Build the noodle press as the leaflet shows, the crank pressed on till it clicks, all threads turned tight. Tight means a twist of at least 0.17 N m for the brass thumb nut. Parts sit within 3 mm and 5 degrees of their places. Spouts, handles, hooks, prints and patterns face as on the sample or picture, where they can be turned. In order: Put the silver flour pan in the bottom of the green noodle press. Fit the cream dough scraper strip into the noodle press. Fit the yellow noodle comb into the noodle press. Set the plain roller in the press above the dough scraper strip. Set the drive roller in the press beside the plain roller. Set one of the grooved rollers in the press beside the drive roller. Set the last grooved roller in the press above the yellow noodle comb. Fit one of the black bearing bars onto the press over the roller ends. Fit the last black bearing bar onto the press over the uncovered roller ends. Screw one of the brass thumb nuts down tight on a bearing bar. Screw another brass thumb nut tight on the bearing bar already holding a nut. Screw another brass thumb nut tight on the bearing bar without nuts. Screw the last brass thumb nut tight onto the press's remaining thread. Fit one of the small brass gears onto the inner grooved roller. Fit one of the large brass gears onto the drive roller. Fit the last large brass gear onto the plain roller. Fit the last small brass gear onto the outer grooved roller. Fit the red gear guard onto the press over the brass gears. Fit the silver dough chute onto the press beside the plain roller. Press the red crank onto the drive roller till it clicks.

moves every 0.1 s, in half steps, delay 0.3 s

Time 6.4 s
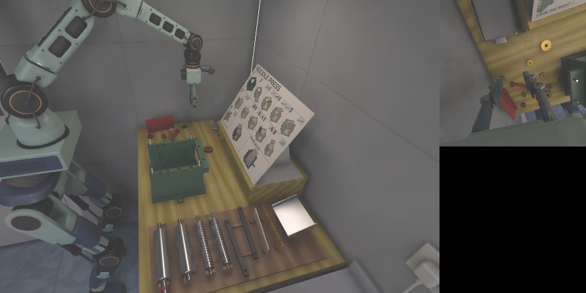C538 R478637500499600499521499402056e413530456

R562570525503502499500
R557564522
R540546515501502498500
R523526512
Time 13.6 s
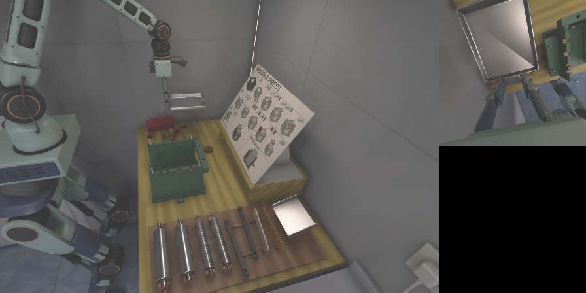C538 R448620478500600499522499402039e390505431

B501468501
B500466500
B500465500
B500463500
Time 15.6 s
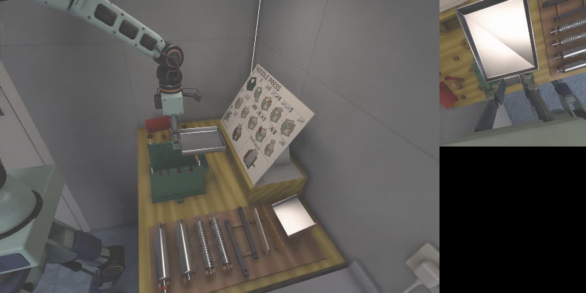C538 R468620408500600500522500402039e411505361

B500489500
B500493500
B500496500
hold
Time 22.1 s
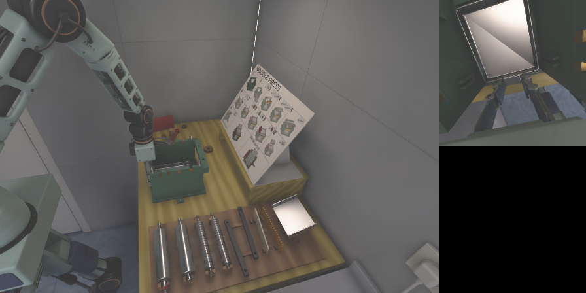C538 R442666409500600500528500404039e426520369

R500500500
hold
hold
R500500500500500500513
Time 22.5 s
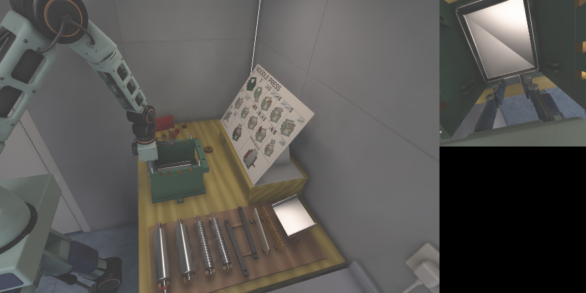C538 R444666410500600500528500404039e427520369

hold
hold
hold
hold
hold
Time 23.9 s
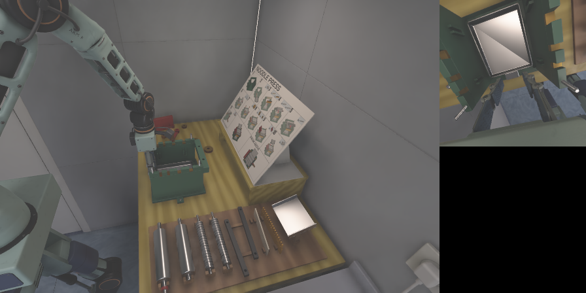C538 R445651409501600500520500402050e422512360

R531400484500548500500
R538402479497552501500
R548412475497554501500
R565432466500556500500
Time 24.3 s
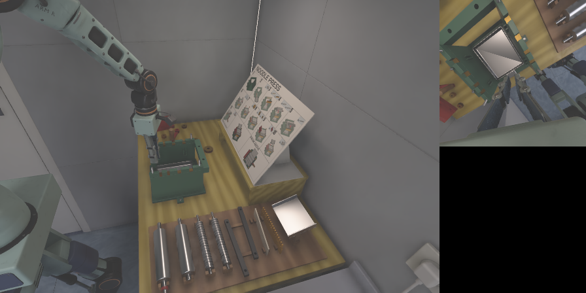C538 R451631406501600501486501401013e414504350

R579452459500556500500
R589484453499548502500
R592510452499540502500
R592530452498534499500
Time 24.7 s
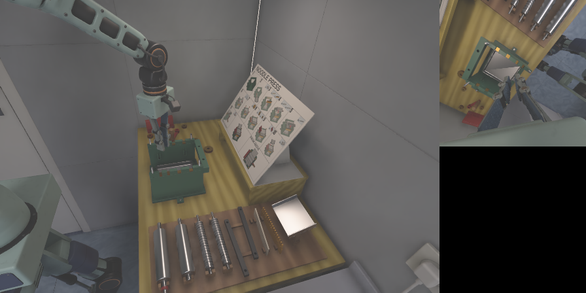C538 R464615399500600500447500415013e411501345

R589542453499528497500
R586548454501524498500
R586550454501524498500
R585548456498524499500
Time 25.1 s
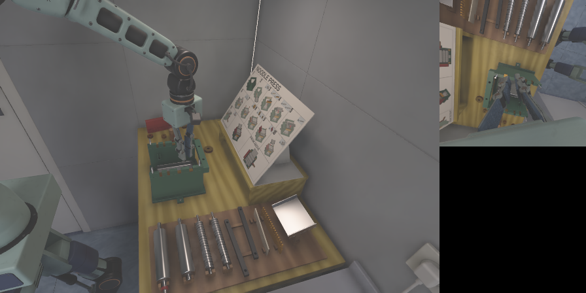C538 R483620388500600500427499432013e421506346

R585548456498524499500
R585548456501524498500
R584548453501526498500
R583548455499526497500
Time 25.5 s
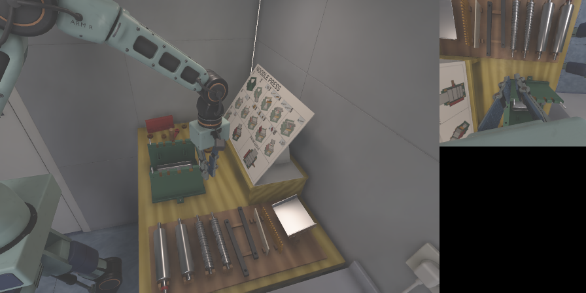C538 R502631379499600499416499446013e435515348

R584548457499524497500e560558489
R585548456501524498500
R586548454501524498500
R577544458499522497500
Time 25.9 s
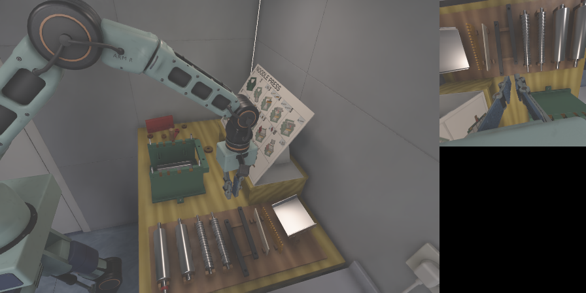C538 R520641369499600499407499464013e449527347

R568538464499520497500
R549528473501514498500
R530518485501508498500
R513508494
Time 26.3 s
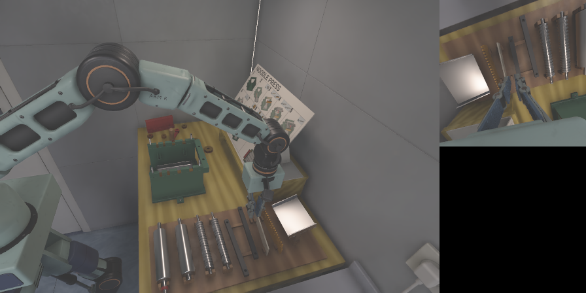C538 R536650360499600499402499478013e458540345

hold
R500500500
hold
hold
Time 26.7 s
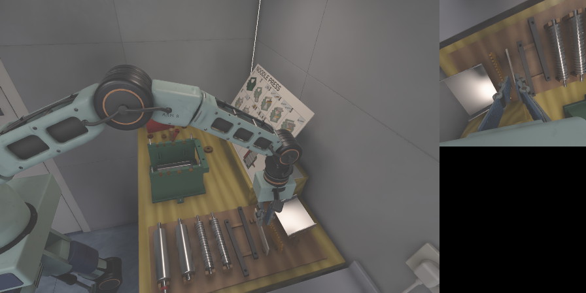C538 R541653357500600500401500484013e463548343

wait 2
R500510500500502500500
R498522499
R497530498
R497530498
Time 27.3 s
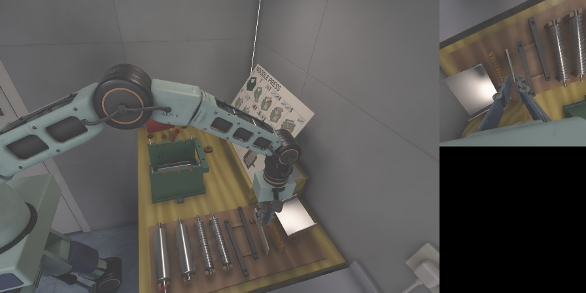C538 R541654357500600500401500484013e463548343

R500526500498500499500
R500522500
hold
R500502500
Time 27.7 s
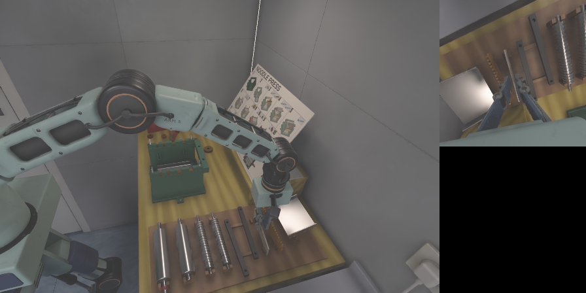C538 R541659357500600499401500484013e464550344

R500500500
R497500501500500500487
hold
hold
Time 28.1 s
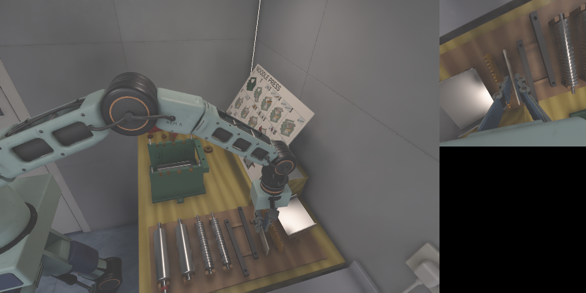C538 R541662357500600499401500484013e464551344

hold
hold
hold
hold
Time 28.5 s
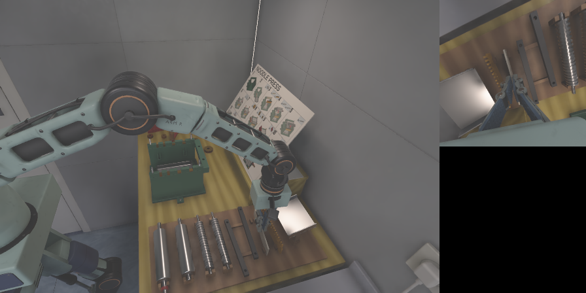C538 R541662357500600499401500484003e464551344

hold
R497486498
R496472500
R490454505
R482446515
R467446532
R455454543499498502500
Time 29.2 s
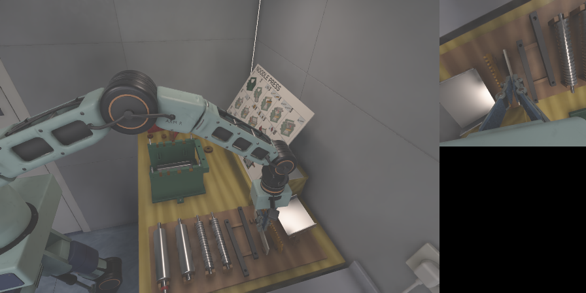C538 R541659357500600500401500485003e463548344

R444450555499496502500
R435446561
R433446565501496503500
R434446563501496503500
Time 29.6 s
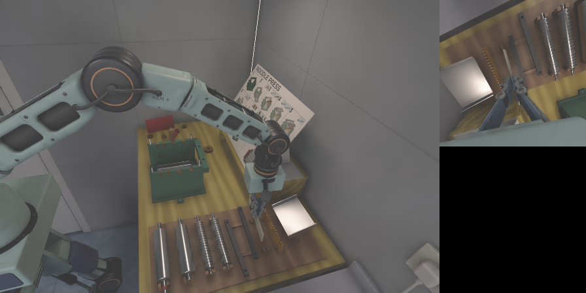C538 R533648365501600499401500483003e455536348

R434446563499496502500
R430444565500496500500
R430446565
R432448566501496503500
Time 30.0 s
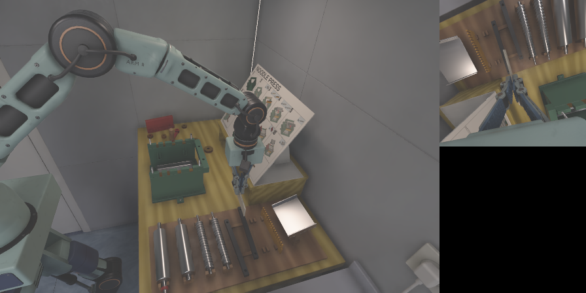C538 R518636378500600499402500481003e443525354

R430456570
R427464571499496502500
R424476571500496500500
R425486574500496500500e467486513
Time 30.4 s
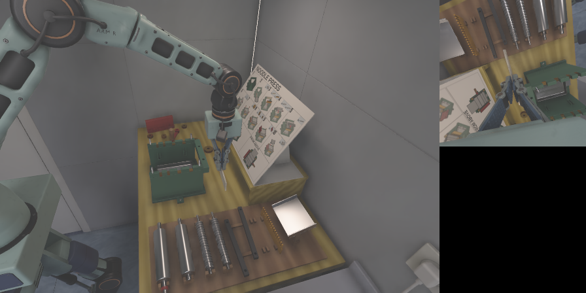C538 R505626391500600499402500478003e434518356

R426502572500496500500e475494518
R432516566501496503500
R446526551
R463532534502498501500
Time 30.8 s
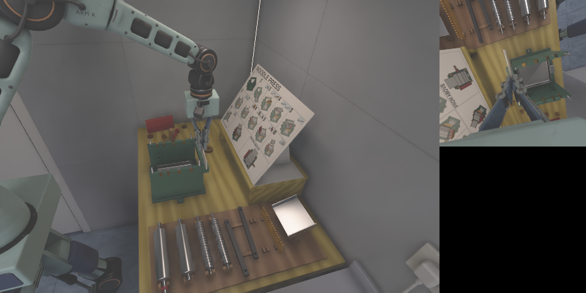C538 R487620409501600498403500475003e424513361

R481532519
R492528509
R498516503
hold
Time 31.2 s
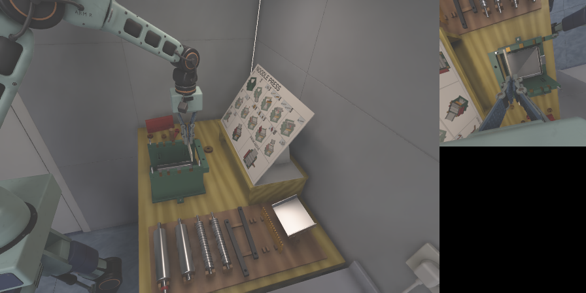C538 R477626419500600499404500473003e422515365

hold
R501500498
hold
hold
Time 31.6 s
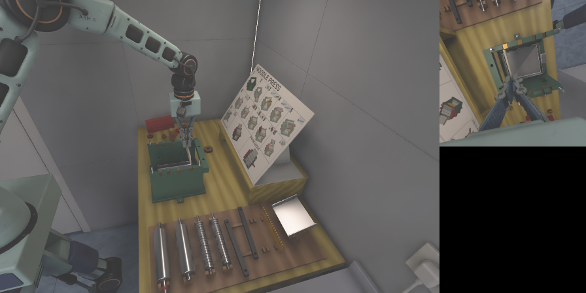C538 R476629419500600499404500473003e423516366

hold
R500502500
R499508497
R499520497
R500528500
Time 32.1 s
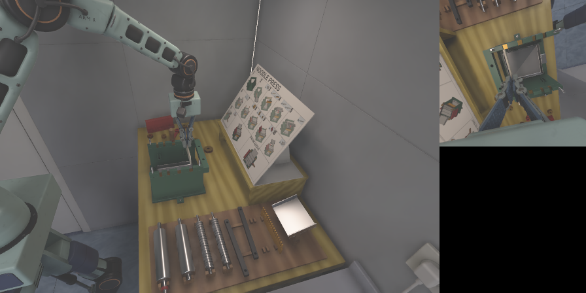C538 R476629419500600499404500473003e423516366

R500536500
R500538500
R500532500
R500524500
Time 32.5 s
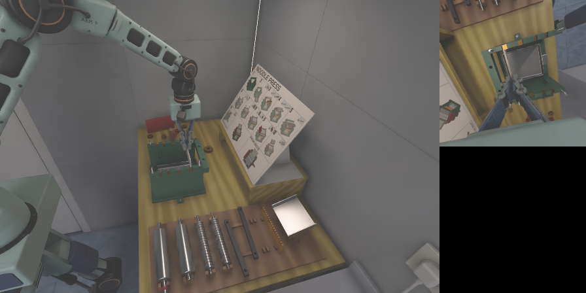C538 R476633419500600499404499473003e424518367

R498514499
R500512500
R500510500
R500508500
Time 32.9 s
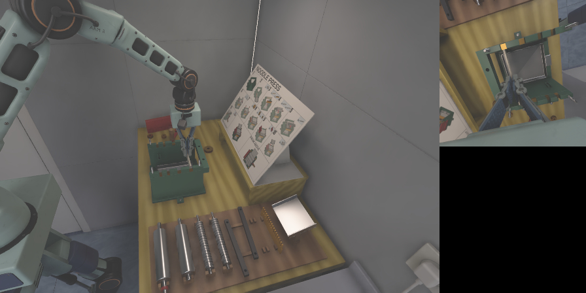C538 R476640419500600499404499473003e426520369

R500504500
hold
hold
hold
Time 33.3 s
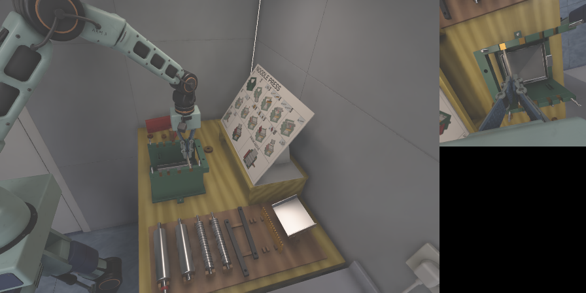C538 R476642419500600499404500473003e426520370

R500506500
R500512500
R500518500
R500520500
R500518500
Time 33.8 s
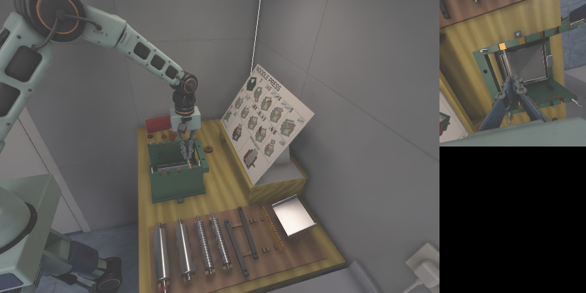C538 R476643419500600499404500473003e427521370

R500514500
R500508500
hold
hold
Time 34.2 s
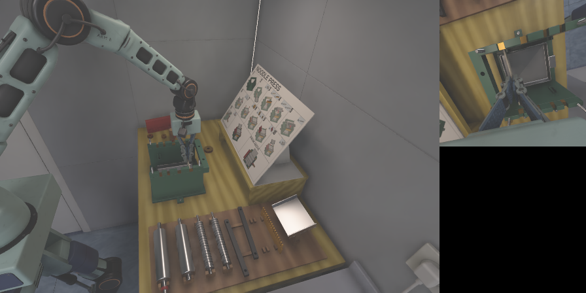C538 R476647419500600499404500473003e428523371

R500502500500500500510
R500502500500500500507
hold
hold
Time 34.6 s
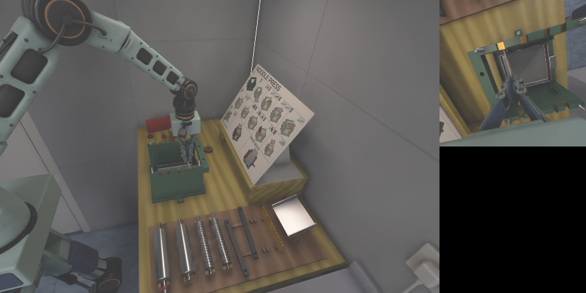C538 R476647419500600499404500473003e428523372

hold
hold
R500488500
R501474498
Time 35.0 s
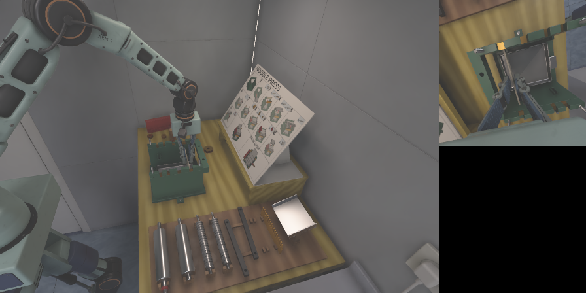C538 R476647419500600499404500473013e428523372

R506460494
R513450489
R529440480
R542436465
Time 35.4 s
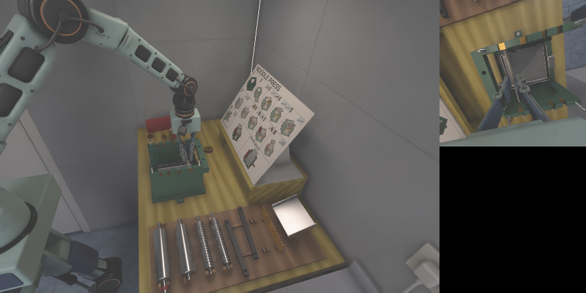C538 R476642419500600499404500473013e426521370

R558442451
R570456442
R578478437
R579500435
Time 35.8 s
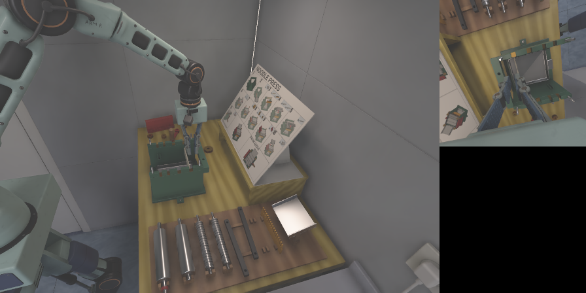C538 R485629411500600499404500473013e426516364

R579518435
R579528435
R578536437
R576540436501500498500
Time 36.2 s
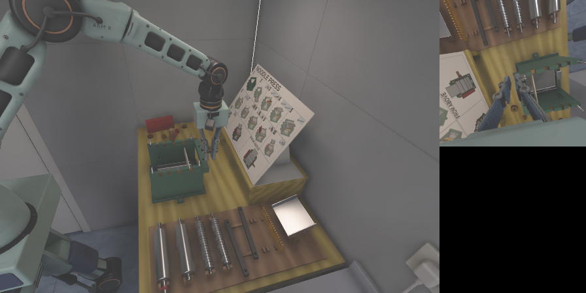C538 R502628397500600499404499473013e435519359

R575540438
R575540438
R575542438
R575542438
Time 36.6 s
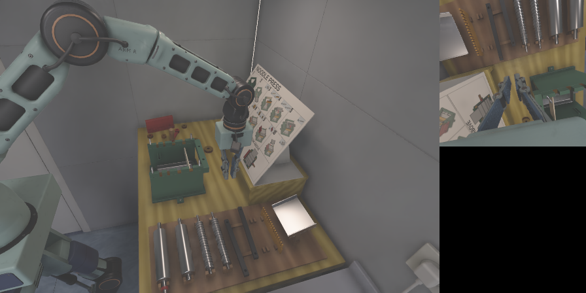C538 R519636383499600499404499473013e446528355

R575542438
R574540439
R570538442
R561534448
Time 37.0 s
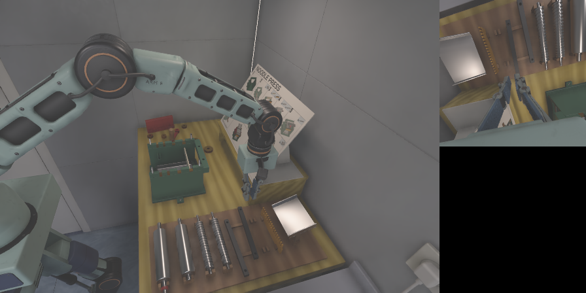C538 R535645370499600499404499473013e458541349

R545524464
R528514477
R513506489
hold
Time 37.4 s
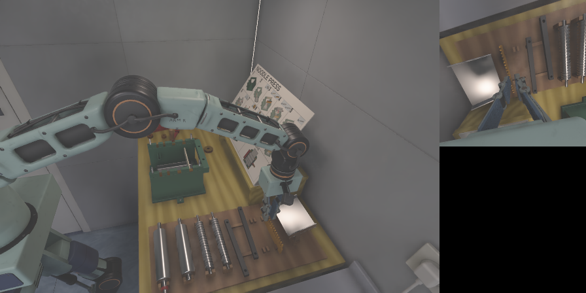C538 R548652359499600499404499473013e466556344

hold
hold
hold
hold
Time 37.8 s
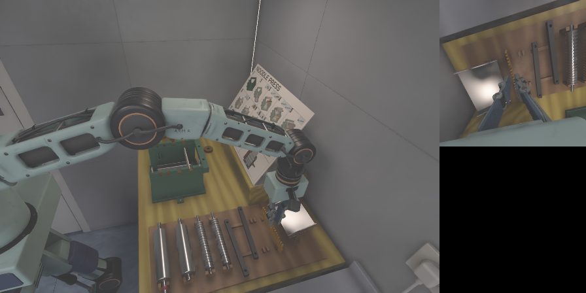C538 R549653358500600499404500473013e467558343

hold
R500512500
R500524500
R500532500
R500530500
R500526500
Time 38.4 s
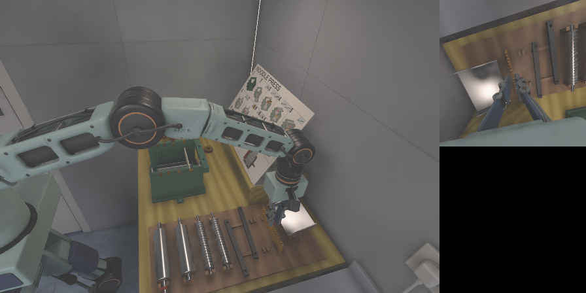C538 R549654358500600499404500473013e467559343

R500522500
R500514500
hold
hold
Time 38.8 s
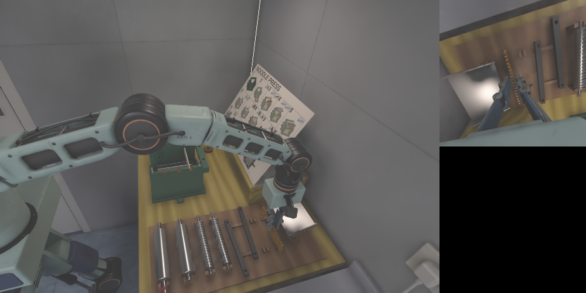C538 R549660358500600499404500473013e468562343

R500498500500500500487
hold
hold
hold
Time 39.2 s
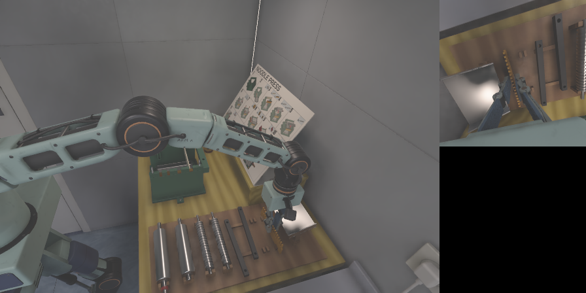C538 R549662358500600499404500473013e468563344

hold
hold
hold
hold
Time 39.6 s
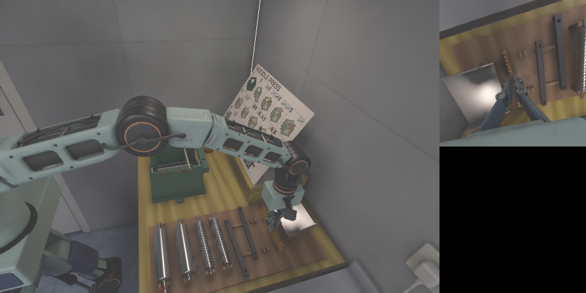C538 R549662358500600499404500473003e468563344

R500488500
R500474500
R496458502
R492450505
R485436510
R476426513e478440498
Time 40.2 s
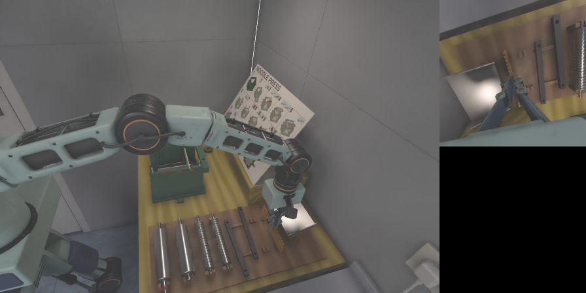C538 R549659358500600499404500473003e468561343

R468414518
R460410520
R449410527
R441418532
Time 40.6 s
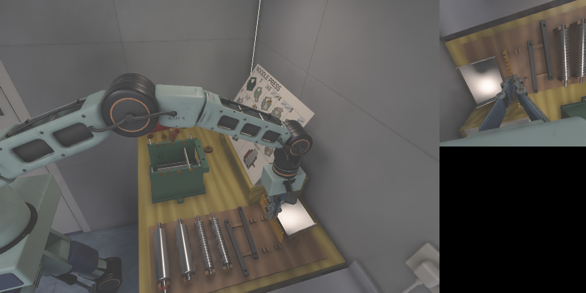C538 R545643360500600499404500473003e462546344

R431430538
R421444541
R413460548
R409474550
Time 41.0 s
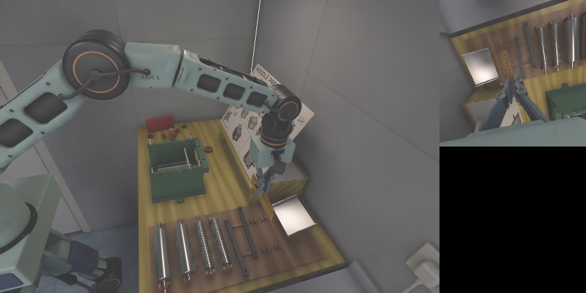C538 R534625366501600499404501473003e450529346

R408492552
R405502553
R406508551
R406510551
